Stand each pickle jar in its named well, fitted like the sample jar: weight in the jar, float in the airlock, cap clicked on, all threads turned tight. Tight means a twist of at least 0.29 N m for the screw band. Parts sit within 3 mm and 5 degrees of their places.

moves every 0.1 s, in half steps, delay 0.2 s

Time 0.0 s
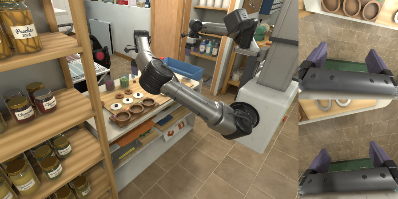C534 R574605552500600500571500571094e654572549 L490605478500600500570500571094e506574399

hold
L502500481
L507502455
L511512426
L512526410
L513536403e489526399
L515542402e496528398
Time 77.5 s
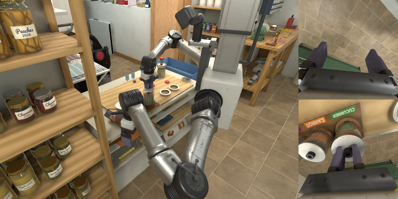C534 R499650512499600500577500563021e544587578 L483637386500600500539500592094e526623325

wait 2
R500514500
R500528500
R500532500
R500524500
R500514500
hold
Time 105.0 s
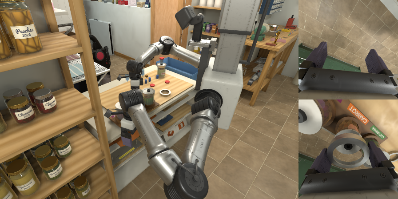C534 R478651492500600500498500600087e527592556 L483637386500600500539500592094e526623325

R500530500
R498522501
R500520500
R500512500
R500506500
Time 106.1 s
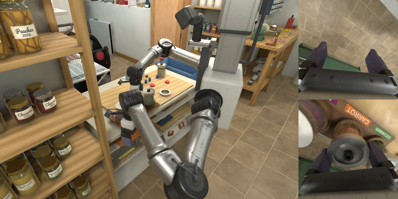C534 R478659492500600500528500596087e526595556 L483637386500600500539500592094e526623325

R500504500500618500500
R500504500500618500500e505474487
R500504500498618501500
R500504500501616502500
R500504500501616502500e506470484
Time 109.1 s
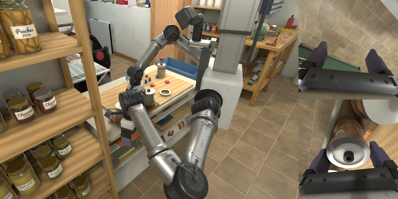C534 R478660492500600500400500493094e531570537 L483637386500600500539500592094e526623325

R500500500500386500500
R500500500500386500500
R500500500500388500500
R500500500500388500500
R500500500500386500500
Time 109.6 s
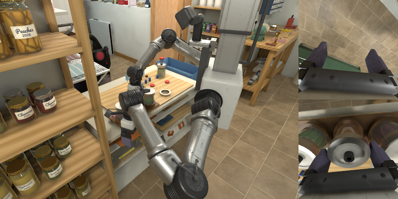C534 R478660492500600500453500411094e529579546 L483637386500600500539500592094e526623325

R500500500500386500500
R499500498500388500500e494526516
R500500500500388500500
R500500500500386500500
R500502500500386500500
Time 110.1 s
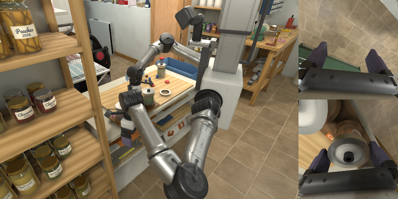C534 R478659492500600500550500414094e527587552 L483637386500600500539500592094e526623325

R500500500500386500500e496522511
R500500500500394500500
R500500500500432500500
R500502500500472500500
hold
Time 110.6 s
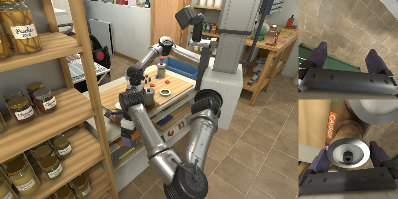C534 R478660492500600500599500486094e526593555 L483637386500600500539500592094e526623325

R500500500500500500481
R500500500500502500500
hold
hold
hold
hold
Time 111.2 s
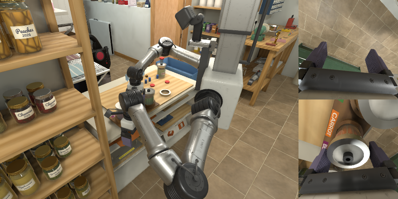C534 R478660492500600500599500488088e526593555 L483637386500600500539500592094e526623325

R500500500500508500500
R500502500500544500500
R500502500500586500500
R500504500500608500500e503476488
R500504500500614500500
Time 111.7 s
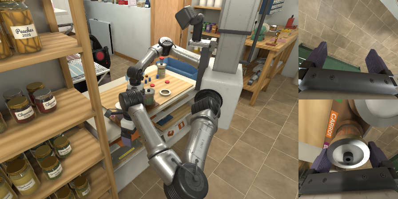C534 R478660492500600500595500468088e526592554 L483637386500600500539500592094e526623325

R500504500500614500500
R500506500500614500500
R500508500500612500500e504472480
R500508500500612500500e505470478
R501510502500614500500e504472476
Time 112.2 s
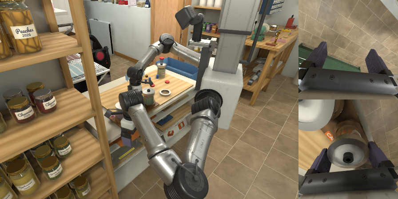C534 R479660492500600500523500403088e528585550 L483637386500600500539500592094e526623325

R501512502500614500500e504474476
R501514502500614500500e505474473
R502514504500614500500e506474471
R502516504500614500500
R503518505500608500500
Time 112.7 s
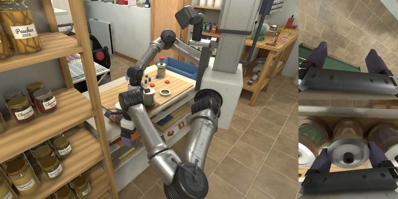C534 R478660491500600500430500429088e529577544 L483637386500600500539500592094e526623325

R503522505502584499500
R504524505502556499500
R505524506502542499500
R504522505502538499500
R506520504502540499500
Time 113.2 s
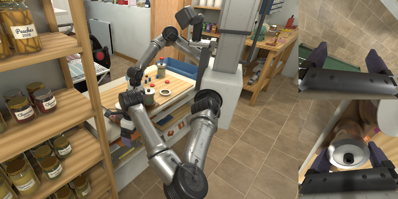C534 R478661491499600499400499495088e531571538 L483637386500600500539500592094e526623325

R505518502500538500500
R504518500500526500500
hold
hold
R506522499500520500500
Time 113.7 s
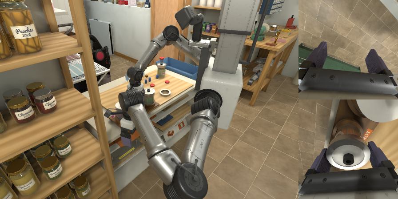C534 R478661492500600500402500521087e531570535 L483637386500600500539500592094e526623325

R506524499500536500500
R506526499500542500500
R504526500502540499500
R506526499500528500500
hold
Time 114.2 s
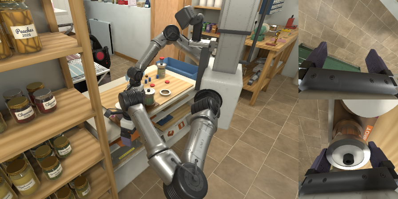C534 R478661492500600500409500542087e532568532 L483637386500600500539500592094e526623325

hold
R504512500502502499500
R504500498502500499510
R502498499
hold
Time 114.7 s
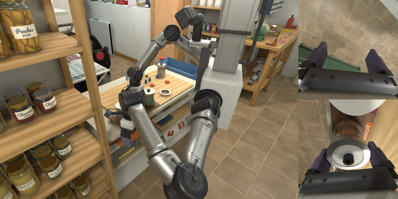C534 R478661492500600500413500549087e532568532 L483637386500600500539500592094e526623325

hold
R500494500
R500464500
R504432503500498500500
R519426522500486500500
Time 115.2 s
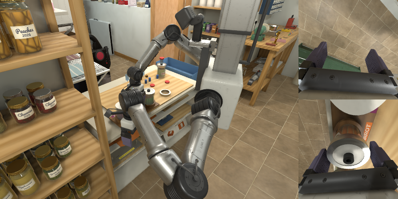C534 R478658492500600500413500549094e533566532 L483637386500600500539500592094e526623325

R539442545500472500500
R558466565500458500500
R568486576500452500500
R572500581500448500500
R573502583501448497500
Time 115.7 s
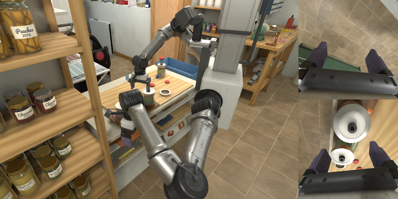C534 R489645504499600500403499524094e545557547 L483637386500600500539500592094e526623325

R572500581501448497500e557516610
R572500581500448500500e560538626
R573504583500448500500e566548624
R573510583502448499500e572546605
R570524577502450499500e566562597
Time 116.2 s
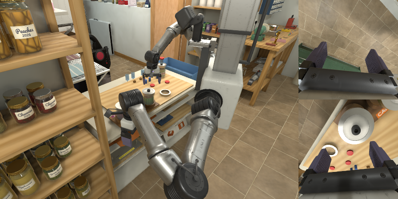C534 R508646525499600500403499477094e561562575 L483637386500600500539500592094e526623325

R565540571501454497500e561580595
R557562564501460497500e549588583
R548578555500466500500e539590568
R544588550500468500500e537594560
R542586546500470500500e541598554
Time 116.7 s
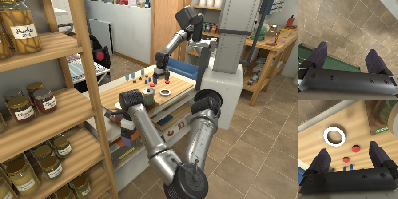C534 R524658543500600500419500441094e576582598 L483637386500600500538500592094e526623325

R537574540502474499500e536580538
R528558531500480500500e533560527
R516536519e520536515
Re510516506
hold
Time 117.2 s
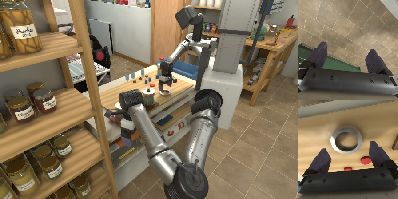C534 R532675552500600500432500426094e585601608 L483637386500600500539500592094e526623325

hold
R500520500
R499540498
R499544498e488532503
R499534498e493536503
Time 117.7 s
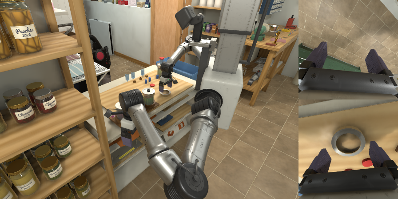C534 R532679552500600500432500427094e584603608 L483637386500600500539500592094e526623325

R500528500e498528505
R500526500e497518504
R498516501e496508500
Re497504499
hold
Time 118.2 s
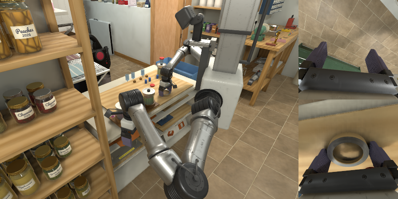C534 R532686552500600500432500426094e582609608 L483637386500600500539500592094e526623325

R500500500500498500481
hold
R500500500
hold
hold
hold
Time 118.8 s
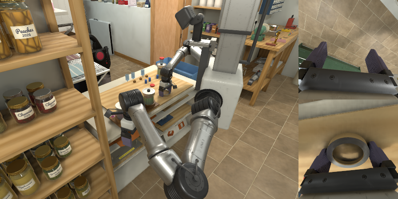C534 R532686552500600500433500426088e582609608 L483637386500600500539500592094e526623325

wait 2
R496462495500494500500
R488424488500482500500
R474406473500462500500
R462410458502444499500e457444474
R453412449500430500500e446442466
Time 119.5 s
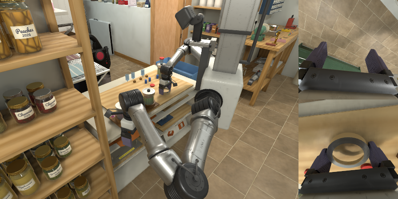C534 R530676550500600500439500420088e581603607 L483637386500600500539500592094e526623325

R450414446500426500500
R452416445500424500500
R449420445500422500500
R444440438500414500500
R439460432500406500500e427484449
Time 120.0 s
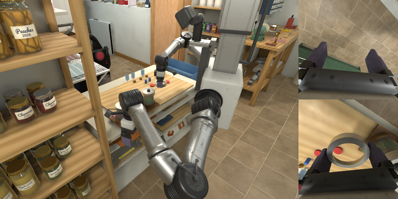C534 R518654537500600500498500400088e567591598 L483637386500600500539500592094e526623325

R435482429500402500500e420496443
R432492428500402500500e421506442
R435500429500400500500e423516441
R435502429498400501500e426522438
R435500429498400501500e432522437
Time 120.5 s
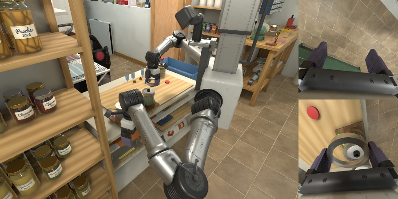C534 R502646519500600501574500432088e547590583 L483637386500600500539500592094e526623325

R435500429500400500500e435524434
R435502429501400502500e440522429
R435502429501400502500e442524426
R433500430498400501500e448522423
R433500430500400500500
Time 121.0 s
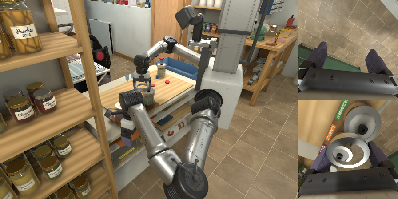C534 R485646501500600500599500515088e531596565 L483637386500600500539500592094e526623325

R432500428500400500500
R435502429501400502500
R435500429499400503500
R437502433499404503500
R446512444500420500500
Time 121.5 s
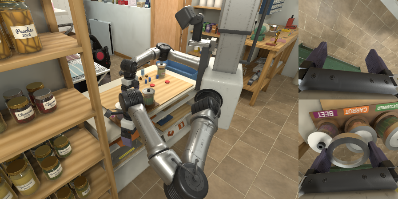C534 R468646482501600500550499587088e519602542 L483637386500600500539500592094e526623325

R460522459501440502500
R479518479501468502500
hold
hold
hold
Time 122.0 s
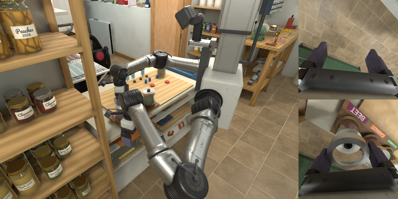C534 R458649471500600500498500600088e516606528 L483637386500600500539500592094e526623325

hold
R500520500
R501536502
R501540502
R500528500
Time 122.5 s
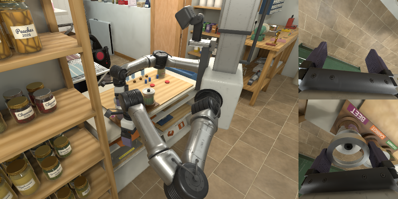C534 R458652471500600500498500600088e516608529 L483637386500600500539500592094e526623325

R500522500
R500520500
R500512500
hold
hold
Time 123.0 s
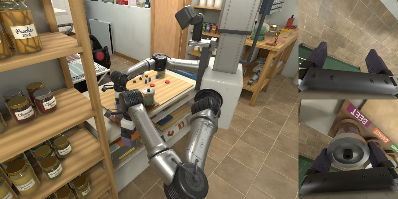C534 R458659472500600500498500600088e516611529 L483637386500600500539500592094e526623325

R500504500500542500500
R502504499500586500500
R502504499498610501500
R500504500498610501500
R500504500500610500500
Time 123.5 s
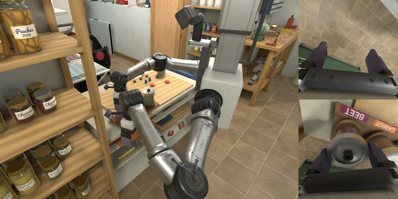C534 R458659472500600500545500589088e516611529 L483637386500600500539500592094e526623325

R500504500500612500500
R500504500498612501500e504486503
R500504500500612500500
R500504500500612500500
R500504500501610502500
